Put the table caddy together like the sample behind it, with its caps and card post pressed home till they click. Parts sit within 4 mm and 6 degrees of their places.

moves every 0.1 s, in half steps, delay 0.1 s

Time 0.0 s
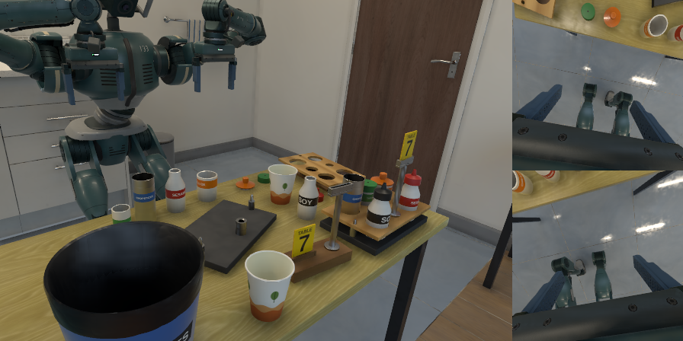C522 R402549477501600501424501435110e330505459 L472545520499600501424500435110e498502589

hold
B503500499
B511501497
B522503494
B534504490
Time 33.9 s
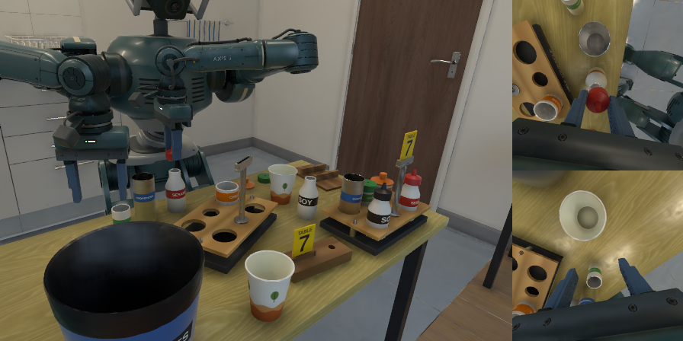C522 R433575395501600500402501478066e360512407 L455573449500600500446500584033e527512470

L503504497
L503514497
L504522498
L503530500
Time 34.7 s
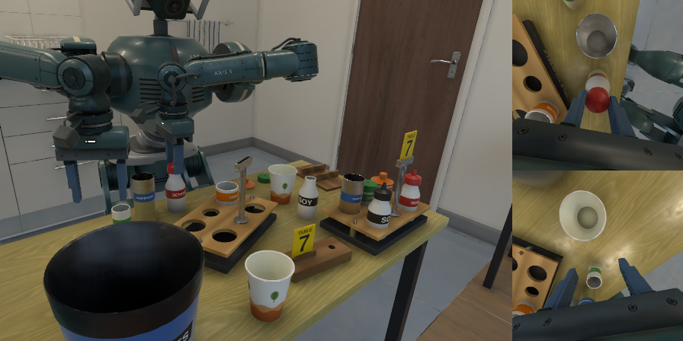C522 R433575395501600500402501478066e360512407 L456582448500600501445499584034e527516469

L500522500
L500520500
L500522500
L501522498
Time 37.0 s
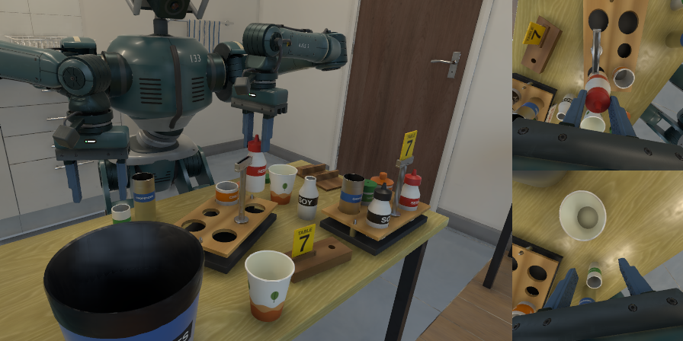C522 R433575395501600500402501478066e360512407 L504562432499600501420499559035e549512491

L500528500
hold
hold
L500500500
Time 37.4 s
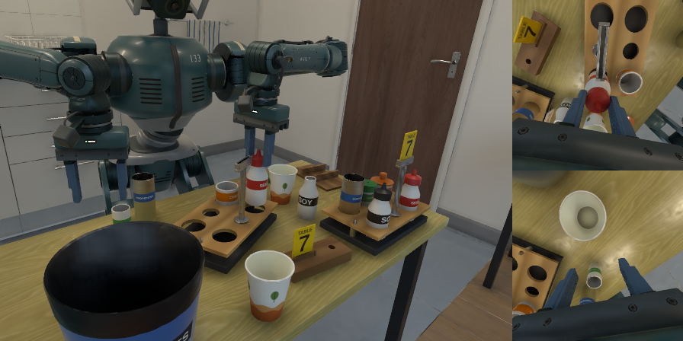C522 R433575395501600500402501478066e360512407 L505568432499600501419499559035e550515491

L500500500
hold
L497500500498498499500
L497504500
L497514500498498499500
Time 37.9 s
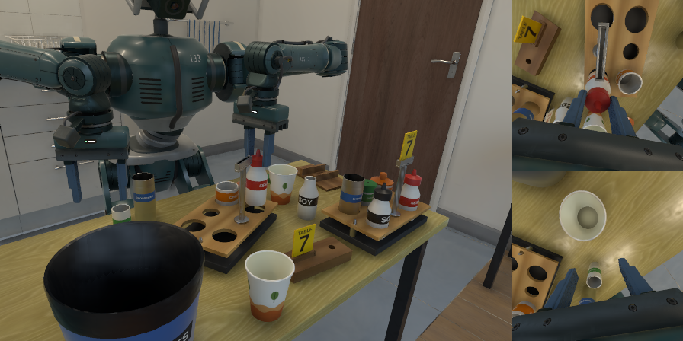C522 R433575395501600500402501478066e360512407 L505568432500600500419500558035e550515491

L498524499
L500530500
L500534500e500510497
L500532500
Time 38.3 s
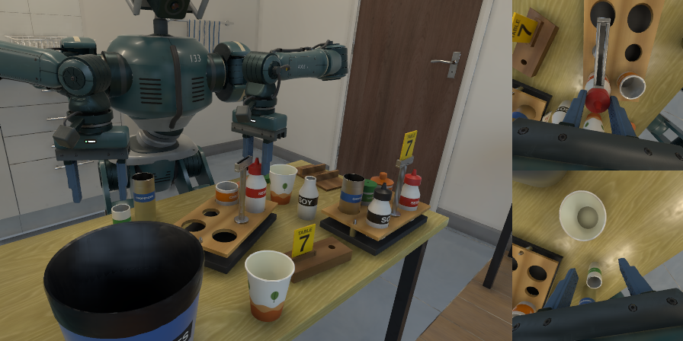C522 R433575395501600500402501478066e360512407 L505574432500600500418500558035e550517490

L500528500
L500520500
L500514500500498500513
hold
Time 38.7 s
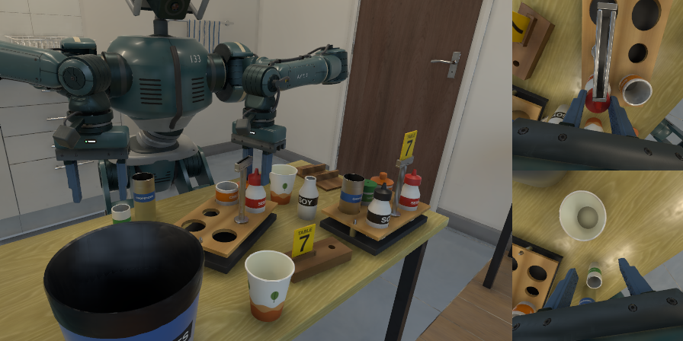C522 R433575395501600500402501478066e360512407 L505580431500600500418500558035e550520490

hold
hold
hold
hold
R503500513 L500488500
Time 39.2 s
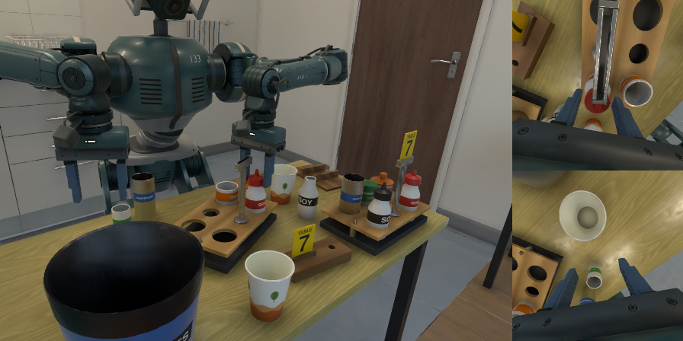C522 R433575395501600500402501478066e360512407 L505580432500600500418500557048e550520490

R507500529500500500497 L502476501
R511500553 L509464505500502500500
R515500575 L519458511500502500504
R520500595 L541466526500502500500
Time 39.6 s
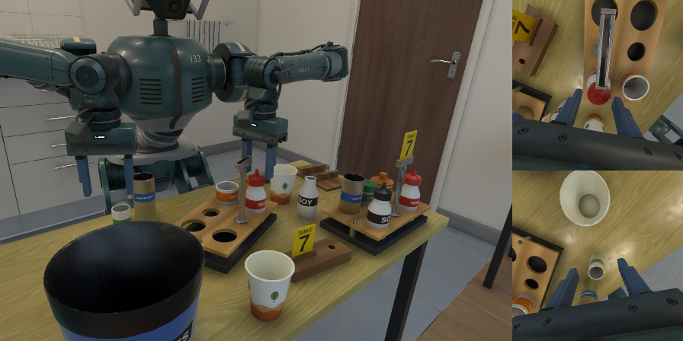C522 R435576403501600500402501478063e360511407 L506574432500600500418500558049e551518491

R523500607e534476494 L563482540500504500500e533492561
R519500602e541474495 L586504550500504500500
R516502587e541478495 L599520559500506500500
R511502561 L605530564503506500500
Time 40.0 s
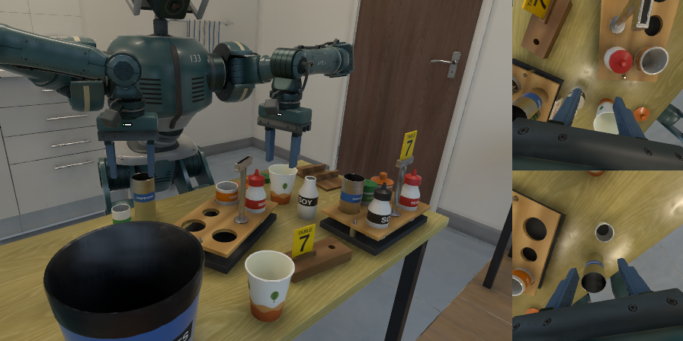C522 R439575425501600500402501478063e367507406 L521572442500600499420501560052e557517503

R508500538 L607530565501506498500
R503500518 L605528564500506500500
L607530565500506500500
L608530564501506498500e506518586
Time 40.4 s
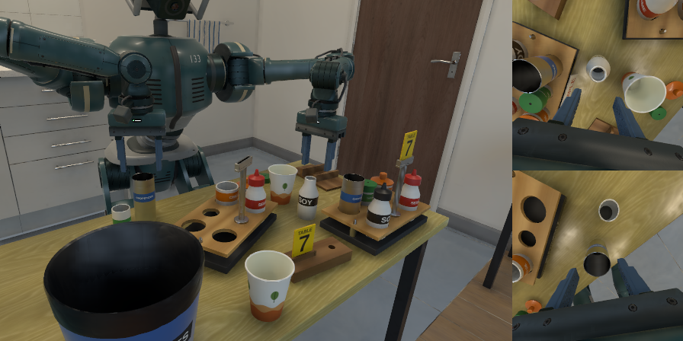C522 R441576433501600501402501478063e372505405 L544578456500600500423500564052e564523525

R501500498 L607532563501506498500e500512578
L604532563501506498500
L605532564500506500500
L605532564500506500500
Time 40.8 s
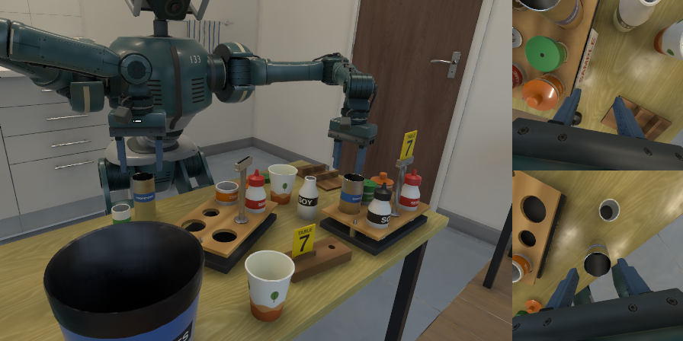C522 R441576432501600501402501478063e372505405 L567585470500600500426500567052e565527543

L602532562501506498500
L586532553
L568530541501504498500
L544524526
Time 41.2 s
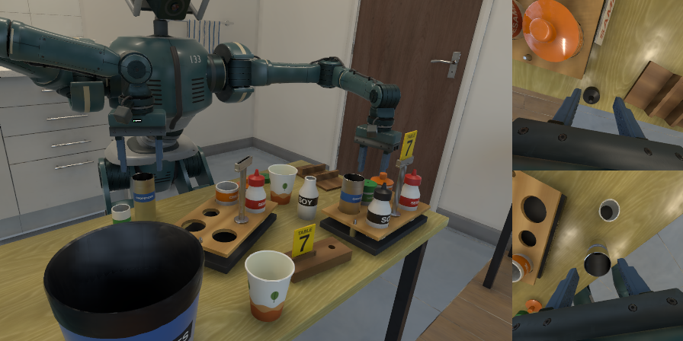C522 R441576432501600501402501478063e372505405 L588592483500600500428500570052e563531552

L523516514
L509508505
hold
hold
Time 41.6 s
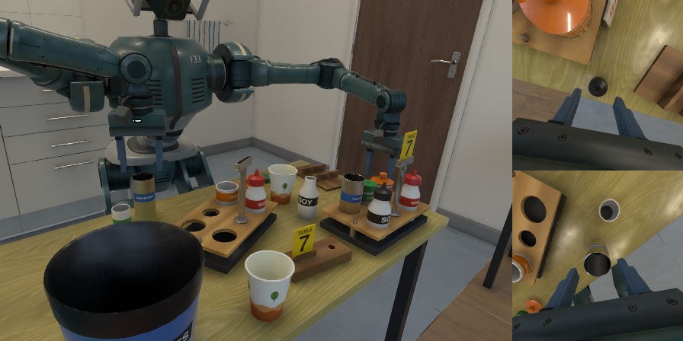C522 R441576432501600501402501478063e372505405 L592596486500600501429500571052e563532553

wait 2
R499502502
R500508503500502500500
R500520503
R502530501
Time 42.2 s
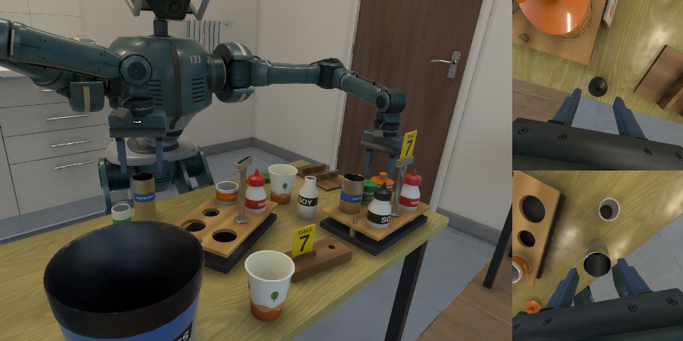C522 R441577433501600501402501479063e372505405 L592595486500600501429500571052e563532553

R500536500
R500536500
R500526500
R500514500
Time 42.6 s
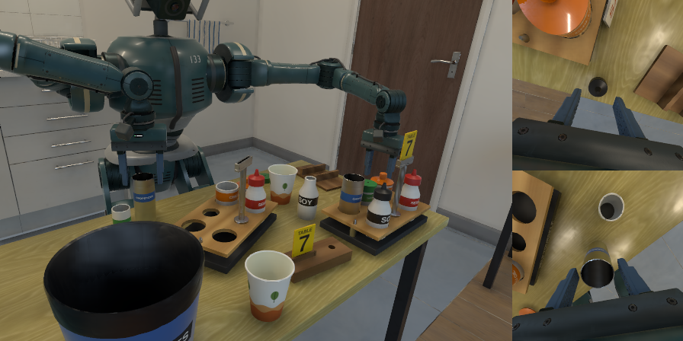C522 R441584433501600501402501479063e374509403 L592595485500600501429500571052e563532553

R500506500
hold
hold
R500500500500500500479
hold
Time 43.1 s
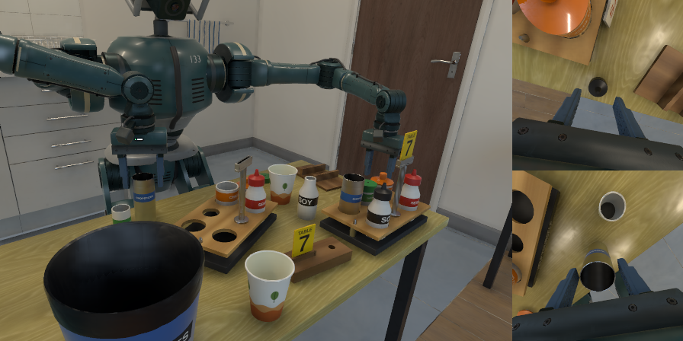C522 R441586433501600501402501479063e375509403 L592595485500600501429500571052e563532553

hold
hold
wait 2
R500500500500500500494
Re502492501
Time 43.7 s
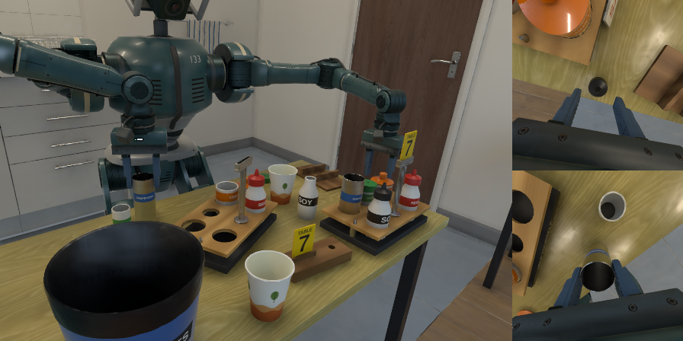C522 R441586433501600501402501479047e375510403 L592595485500600501429500571052e563532553

hold
hold
hold
hold
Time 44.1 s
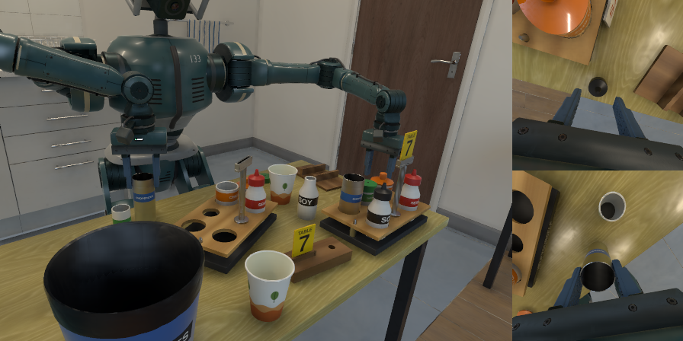C522 R441586433501600501402501479047e375508403 L592596486500600501429500571052e563532553

hold
R505492497500496500500
R512480492500492500500
R527464481500482500500
R541452469500470500500
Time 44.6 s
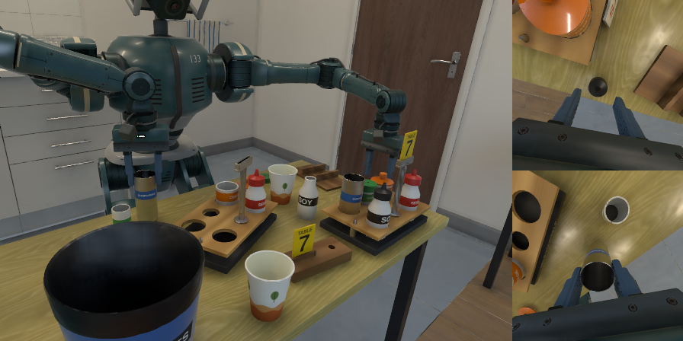C522 R443583432501600501403501474047e375508403 L592595485500600501429500571052e563532553

R557442459500460500500
R569442451500452500500
R576454446500448500500e558490499
R580468444498444499500e564496498
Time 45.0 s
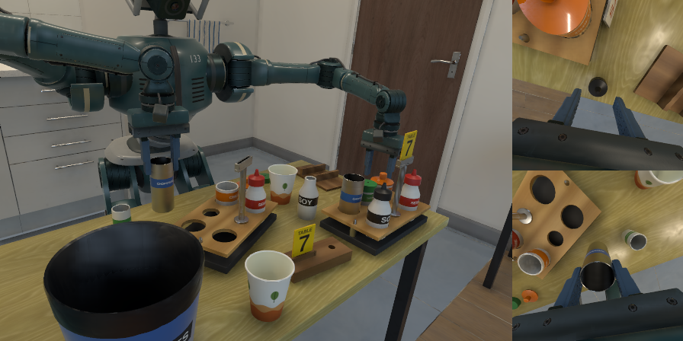C522 R456571422500600501416501445047e382505403 L592595485500600501429500571052e563532553

R572486448498450499500e559508497
R560502456500458500500e552516497
R541510469500470500500e535514498
R524510484498482499500
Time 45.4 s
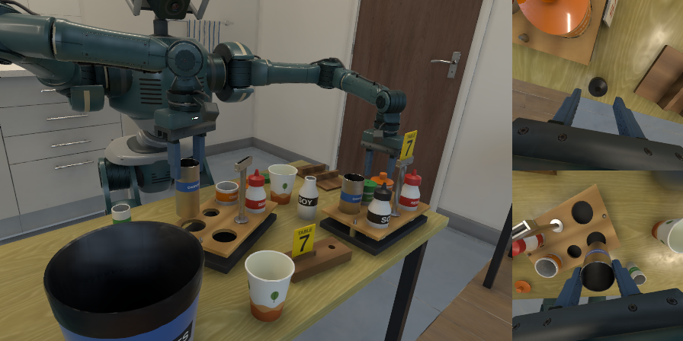C522 R471569411500600501440501420047e395506403 L592596485500600501429500571052e563531553

R509506492
hold
hold
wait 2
R500502500
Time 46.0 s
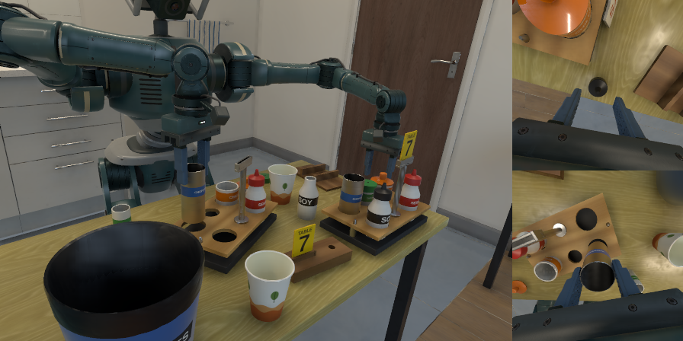C522 R473570410501600500444501417047e398507403 L592595485500600501429500571052e563532553

R500506500
R501516498
R501524498
R500530500
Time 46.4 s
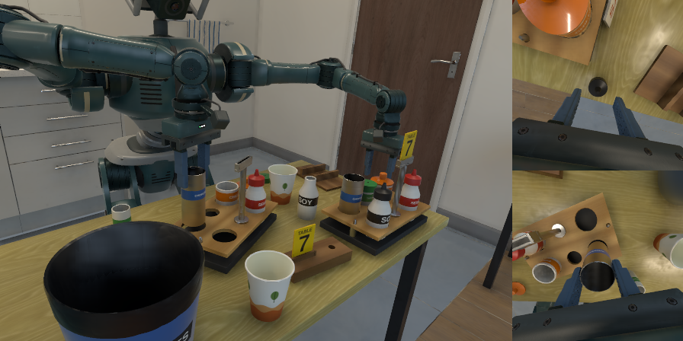C522 R473572409501600501444501417047e398508402 L592595486500600501429500571052e563532553

R500532500
R500530500
R500526500
R498520499
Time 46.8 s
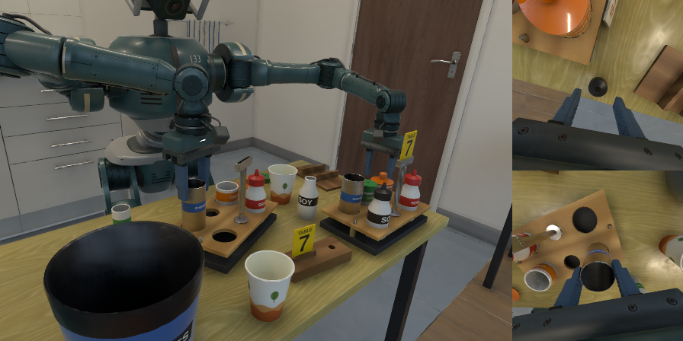C522 R473579410501600501444501417047e399511402 L592595485500600501429500571052e563532553

R500512500498498499513
R500506500
R500502500500500500500
hold
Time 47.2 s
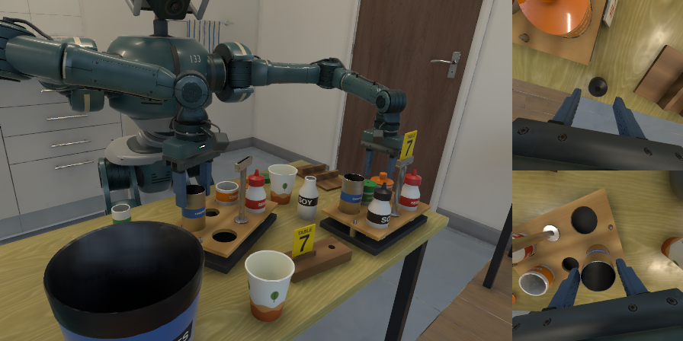C522 R473581409501600500445501417060e399513401 L592595486500600501429500571052e563532553

hold
hold
R500488500 L500504500499502502500
R497476500 L498512499
R490458502 L500526500
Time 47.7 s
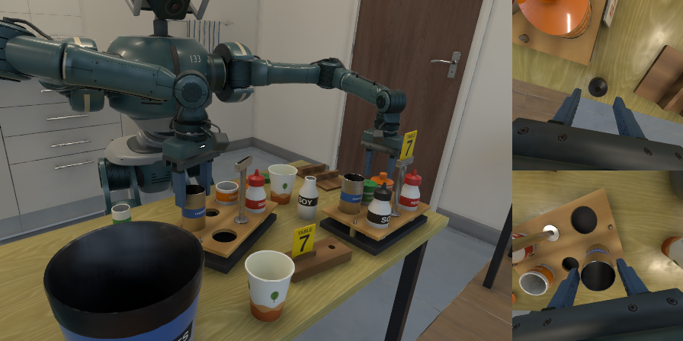C522 R473580409501600500445501417060e399513401 L592596485500600500430500571052e563532553

R481444507 L498538499
R460436516e460464508 L500542500
R438434524e437464510 L500538500
R419440532e420472512 L500526500
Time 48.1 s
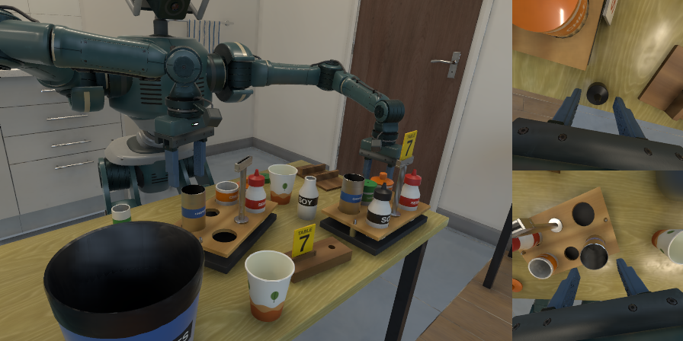C522 R468569411501600500445501417060e393507402 L592603485500600500430499571052e563533552

R405446536e409480515 L500516497500500500472
R408454535e415486518
R422462531 L500502500
R445472522
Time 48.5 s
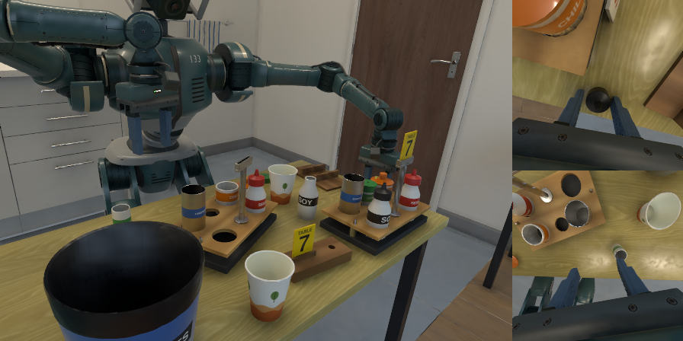C522 R449557418502600500444501417060e375502406 L592607485499600500430499571039e563534551

R464482515
R482492506
hold
hold
